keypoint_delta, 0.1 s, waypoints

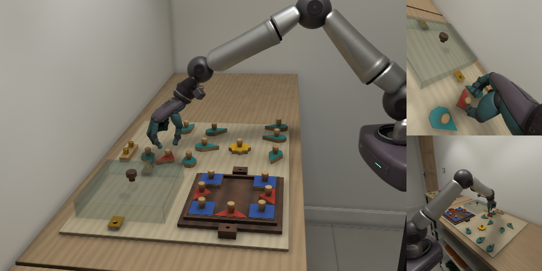R -130 553 1230, 0 100 0, -97 0 -23, 32, tips 15 23 124, 24 70 125, 6 71 125, -10 40 66, -22 39 59. Base. Camera 626, -2 40 92, 100 4 0

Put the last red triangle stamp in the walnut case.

R500508499494500499505500502t500504500i500496500m500495500l500500500 B499501500
